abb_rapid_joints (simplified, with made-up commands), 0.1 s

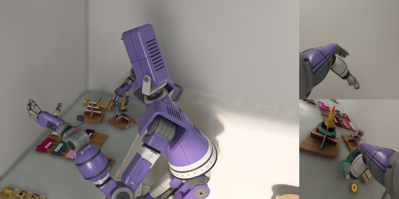R joints -21 46 66 95 97 -82 -62, 233 -558 50, 0 1 -100, 89 46 0, 53, tips 15 11 125, 24 78 126, 6 79 125, -10 42 58. L joints 57 27 2 122 63 -42 74, 549 133 413, 28 -95 17, -93 -31 -22, 96, tips 15 12 123, 21 -106 124, 4 -106 125, -13 -107 122. Torso joints 407. Base. Camera 255 1474 1166, -9 -88 -47, -100 5 8
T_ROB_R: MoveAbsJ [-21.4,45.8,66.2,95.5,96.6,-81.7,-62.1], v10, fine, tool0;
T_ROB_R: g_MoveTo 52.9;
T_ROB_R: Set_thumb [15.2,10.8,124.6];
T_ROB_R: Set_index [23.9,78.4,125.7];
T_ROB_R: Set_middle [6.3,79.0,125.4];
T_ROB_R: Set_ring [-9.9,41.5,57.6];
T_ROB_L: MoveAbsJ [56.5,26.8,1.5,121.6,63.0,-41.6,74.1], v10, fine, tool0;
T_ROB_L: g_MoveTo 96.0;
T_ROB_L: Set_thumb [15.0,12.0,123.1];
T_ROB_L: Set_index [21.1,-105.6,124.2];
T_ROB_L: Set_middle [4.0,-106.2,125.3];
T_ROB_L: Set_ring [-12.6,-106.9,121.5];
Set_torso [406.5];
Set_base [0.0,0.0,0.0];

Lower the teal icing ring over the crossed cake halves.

T_ROB_R: MoveAbsJ [-22.5,48.9,71.7,98.9,98.3,-85.4,-55.7], v300, fine, tool0;
T_ROB_R: g_MoveTo 38.0;
T_ROB_R: Set_thumb [15.1,18.8,124.3];
T_ROB_R: Set_index [23.7,75.1,125.6];
T_ROB_R: Set_middle [6.2,75.1,124.7];
T_ROB_R: Set_ring [-9.9,41.3,57.6];
